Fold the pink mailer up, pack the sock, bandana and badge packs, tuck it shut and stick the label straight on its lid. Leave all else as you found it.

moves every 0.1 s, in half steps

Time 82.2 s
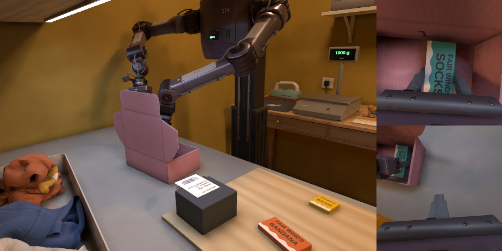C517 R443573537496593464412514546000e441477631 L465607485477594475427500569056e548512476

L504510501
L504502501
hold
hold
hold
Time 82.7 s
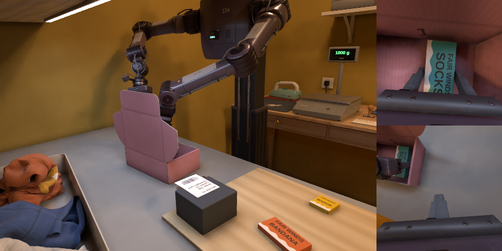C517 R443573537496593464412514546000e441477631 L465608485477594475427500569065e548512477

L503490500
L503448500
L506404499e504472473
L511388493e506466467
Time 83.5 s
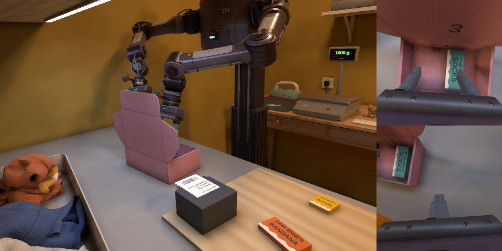C517 R443573537496593464412514546000e441477631 L478582474476594475428500569076e560504463

L592498423e596486457
L590498426e596482464
L591500427e598478471
L590500426e596476479
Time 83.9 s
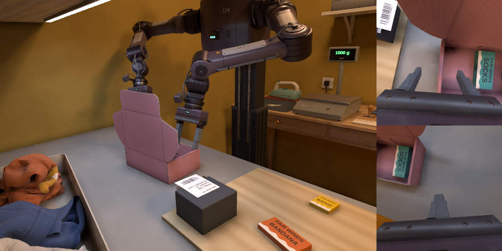C517 R443573537496593464412514546000e441477631 L498582457476594475428500569076e583500454

L588500425500496500500e590474487
L583498418497488500500e579476494
L577498410497478500500e562478499
L569498401494464501500e541482500
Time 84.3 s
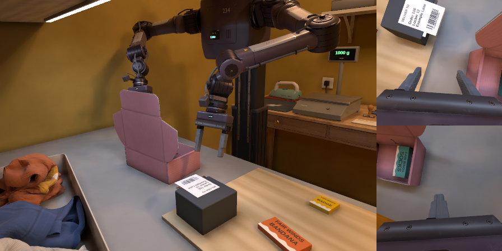C517 R443572537496593464412514546000e441477631 L516582438480593471419501559076e601495453

L562496396492454501500e523488500
L558496395492450501500e508492499
L558496395492448501500
L558494395492448501500
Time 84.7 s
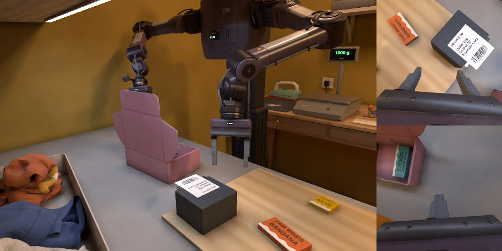C517 R443573537496593464412514546000e441477631 L529582414493591460403503524076e605492453

L558496395492446501500
L557496397492446501500
L558496398492448501500
L558496398492448501500
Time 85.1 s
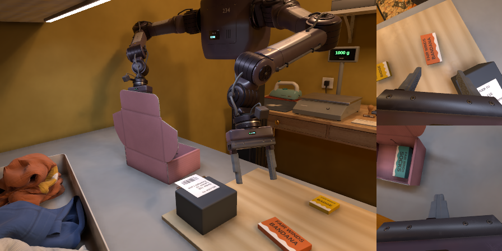C517 R443573537496593464412514546000e441477631 L542581390510589455402502482076e601494452

L556504404492450501500e444506496
L544540425492462501500e432518502
L528566448494474501500
L515548478497488500500
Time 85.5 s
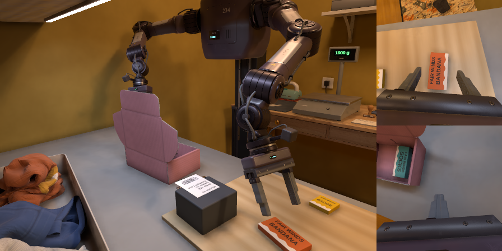C517 R443573537496593464412514546000e441477631 L551591375522587456410500456076e588498453

L504514498497498500500
L500498503
hold
L500498503500500500500
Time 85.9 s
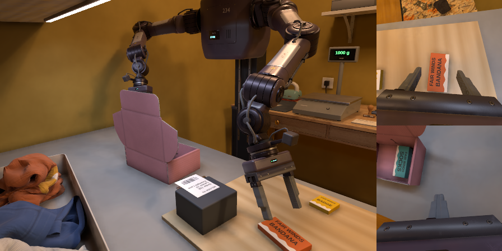C517 R444572537496593464412514546000e441477631 L551592374522587455410500456076e587499454

hold
hold
L501540498
L501576493500502500476
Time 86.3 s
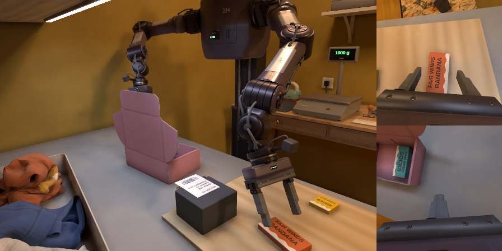C517 R444573537496593464412514546000e441477631 L551598374522587455410500456076e583501455

L500566497
L500534503
L503512505
hold
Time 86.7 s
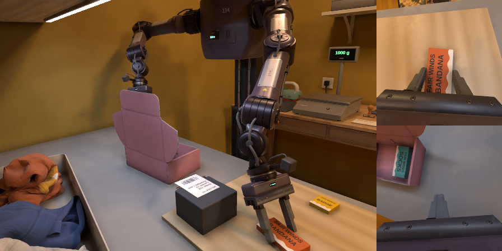C517 R443573537496593464412514546000e441477631 L551606373522587455410500457055e573506459

L503498505
hold
L501498506500500500497
hold
hold
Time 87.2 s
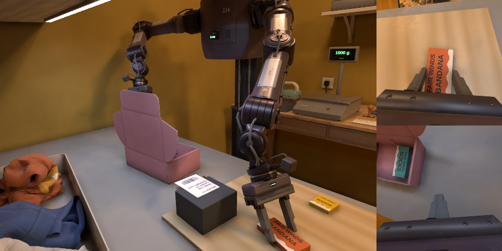C517 R443573537496593464412514546000e441477631 L551606373522587455410500457054e572506459

L502490504
L502460504
L503424502
L503402510499502502500e569452468
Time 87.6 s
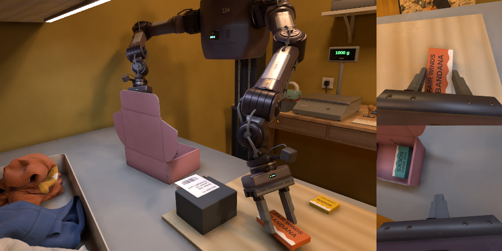C517 R443573537496593464412514546000e441477631 L550598373522587455410500457054e581502455

L498396519499506502500e561450475
L482420542500520500500
L460458576500538500500
L449484600501548498500
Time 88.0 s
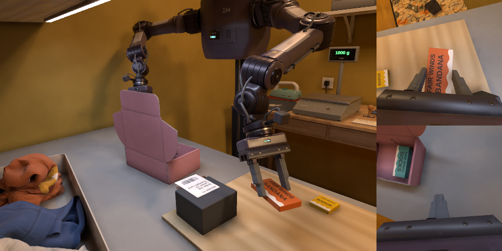C517 R443573537496593464412514546000e441477631 L546581382513586452404499473054e598493452

L444494609501552498500
L441498612500554500500
L441500612500554500500e526492503
L441500612500552500500e513492500
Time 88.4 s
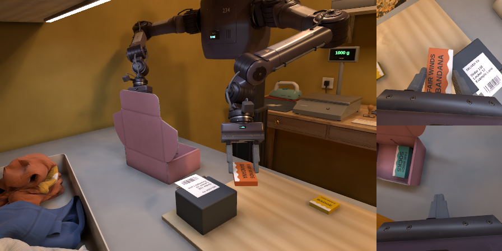C517 R443573537496593464412514546000e441477631 L535581403496586450400500508054e608491453

L441498612502552501500
L444498612500554500500
L443498613500554500500
L440498611500548500500
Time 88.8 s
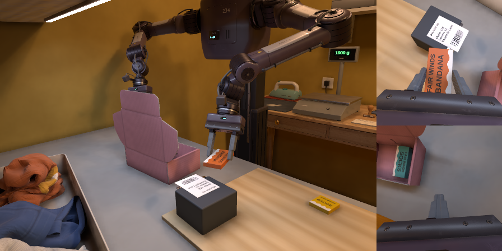C517 R443573537496593464412514546000e441477631 L520581431474586457414500552054e610492454

L434498606502538501500e458514495
L423500597502526501500
L414498585500512500500
L409498578500504500500
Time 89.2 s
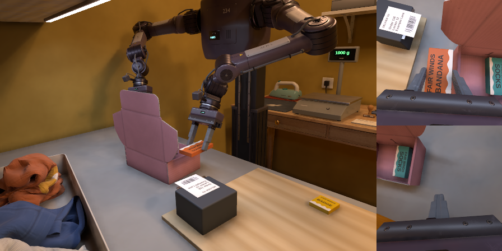C517 R443573537496593464412514546000e441477631 L503581453466587463427500568054e597497453

L406498579e389538517
L414508575e392534526
L424524567e406534535
L447526547e433524529
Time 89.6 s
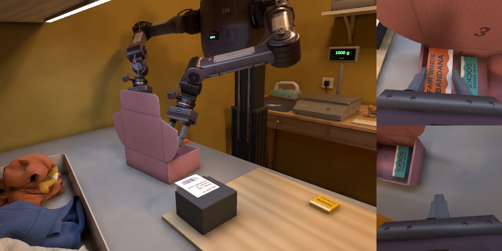C517 R443573537496593464412514546000e441477631 L482583469466587464427500569054e574506458

L479512519
L499500502
hold
hold
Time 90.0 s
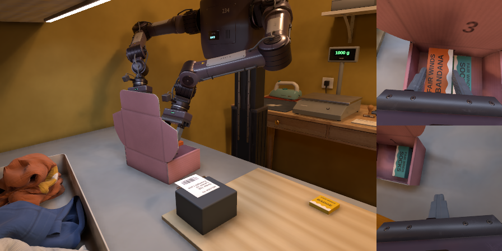C517 R443573537496593464412514546000e441477631 L479585472466587464427500569054e570507460

hold
hold
L503498500
hold
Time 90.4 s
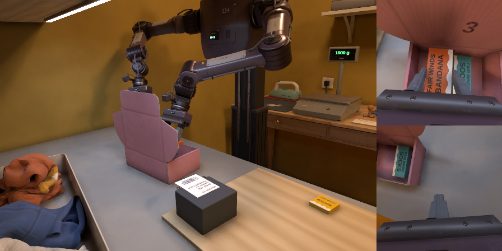C517 R443573537496593464412514546000e441477631 L479585471466587464427500569054e570507460

hold
hold
L503538500
L501578498
L501592498e485516516
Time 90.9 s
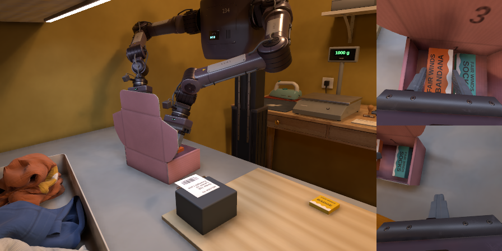C517 R443573537496593464412514546000e441477631 L479594471466587464427500569054e570509461

L501584498500500500509e481514518
L503556500e486512514
L504528501
L504510501
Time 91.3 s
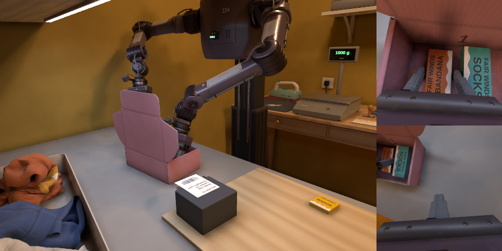C517 R443573537496593464412514546000e441477631 L479607471466587464427500569063e567511464

hold
hold
hold
hold
L503490500
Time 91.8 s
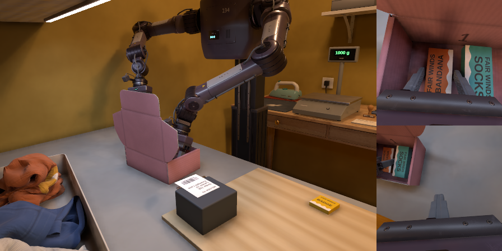C517 R443573537496593464412514546000e441477631 L479607471466587464427500569063e567511464

L503448500
L504402498e517478478
L513388490e524472473
L529398477500500500512e532472472
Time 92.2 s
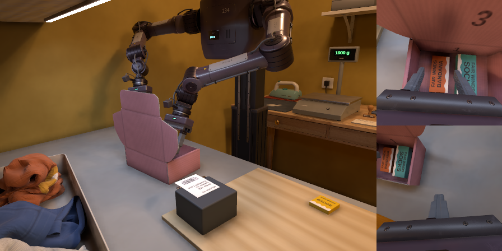C517 R443573537496593464412514546000e441477631 L481588470465587464428500569063e571507460

L557438454e559470471
L582476432e586466469
L596496425e600462475
L596500425e601462483
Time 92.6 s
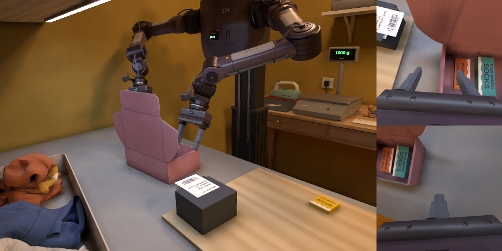C517 R443573537496593464412514546000e441477631 L499582455466587464427500569075e589500454

L597498427e599458492
L597498429501502498500e595456499
L600498436502506497500
L601498440504508495500
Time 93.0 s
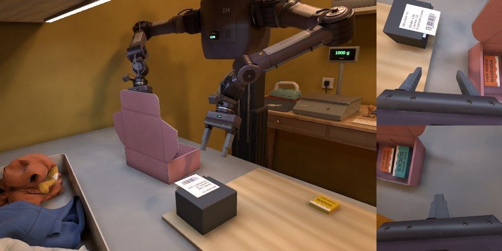C517 R443573537496593464412514546000e441477631 L521582440466588466430500571075e612490454

L603498444505510494500
L605498443505510494500
L606498444505510494500
L605496446505510494500
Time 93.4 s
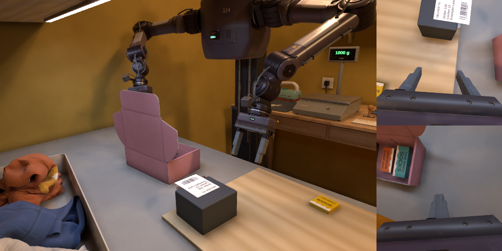C517 R443573537496593464412514546000e441477631 L544582427468591472436500576075e629481460

L605496446505510494500
L605498446505510494500
L604498447505510494500
L605498446503510493500
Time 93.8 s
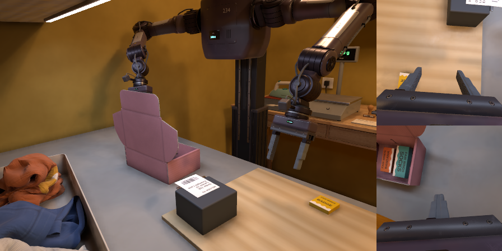C517 R444573537496593464412514546000e441477631 L567581415470593479442500581075e638474465

L605498446503510493500
L600506449505510494500
L578540460504508495500
L552570473502506497500
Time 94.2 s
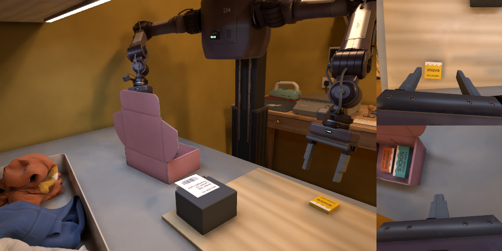C517 R444572537496593464412514546000e441477631 L587588404473595484448500585075e639473466

L526552487
L507516498
hold
hold
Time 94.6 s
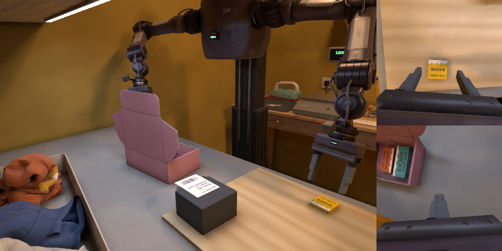C517 R443573537496593464412514546000e441477631 L589592403473595484449500586075e636476464

hold
hold
hold
L498498503
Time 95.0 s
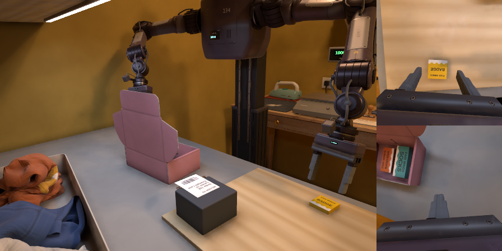C517 R444573537496593464412514546000e441477631 L589592403473595484449500586075e636476464

hold
hold
hold
hold
L501540498500498500500
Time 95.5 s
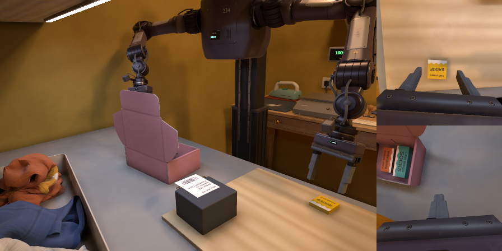C517 R444573537496593464412514546000e441477631 L589593403473595484448500586075e636476464

L501576496500494500476e459544475
L500566497e464536481
L498534499e479520491
L503514505
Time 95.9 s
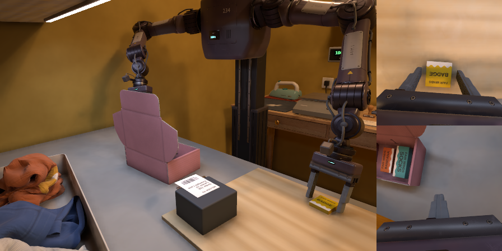C517 R443573537496593464412514546000e441477631 L589606402473595484446499584073e630483461

hold
hold
hold
hold
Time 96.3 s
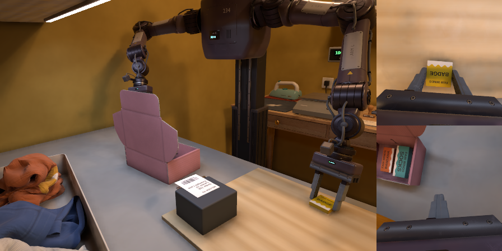C517 R444573537496593464412514546000e441477631 L589606402473595483446500584053e630484461

L499498502500500500497
L499498502
L500490503
L500452503
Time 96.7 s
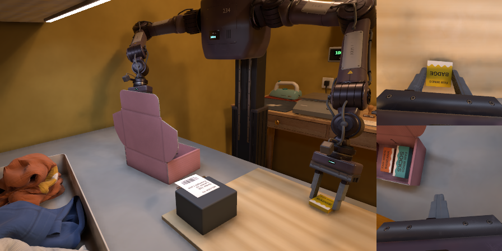C517 R444573537496593464412514546000e441477631 L589604403474595484446499584053e630483461

L500412503
L495396506
L483400512500498500500
L448432530500496500500
